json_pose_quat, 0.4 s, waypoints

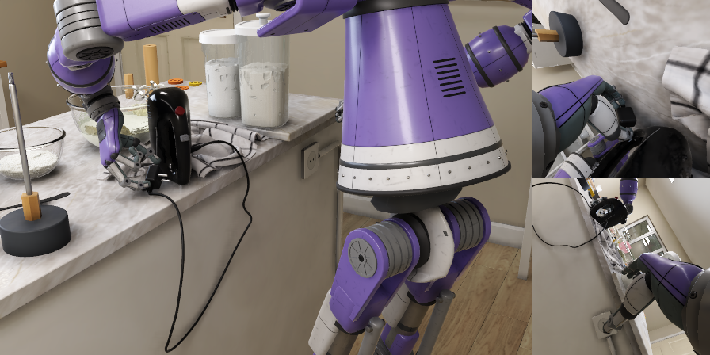R 333 -224 906, 64 16 -75, 30 85 43, 96, tips 15 -12 123, 21 106 124, 4 106 125, -13 107 122. L 343 314 898, -31 -72 -62, 55 -67 51, 49, tips 15 -15 124, 24 -79 125, 6 -79 125, -10 -40 66. Base. Camera -821 746 1346, 80 -49 -36, -53 -85 -2
{"right": {"position": [0.333, -0.224, 0.906], "rotation": [0.310, 0.219, 0.911, 0.164], "gripper": 0.096, "thumb": [0.015, -0.012, 0.123], "index": [0.021, 0.106, 0.124], "middle": [0.004, 0.106, 0.125], "ring": [-0.013, 0.107, 0.122]}, "left": {"position": [0.343, 0.314, 0.898], "rotation": [0.352, 0.875, 0.208, -0.258], "gripper": 0.049, "thumb": [0.015, -0.015, 0.124], "index": [0.024, -0.079, 0.125], "middle": [0.006, -0.079, 0.125], "ring": [-0.010, -0.040, 0.066]}, "base": [0.000, 0.000, 0.000]}

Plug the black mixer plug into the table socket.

{"right": {"middle": [0.004, 0.107, 0.125]}, "left": {"gripper": 0.035, "thumb": [0.015, -0.022, 0.124], "index": [0.024, -0.070, 0.125], "middle": [0.006, -0.070, 0.125]}}
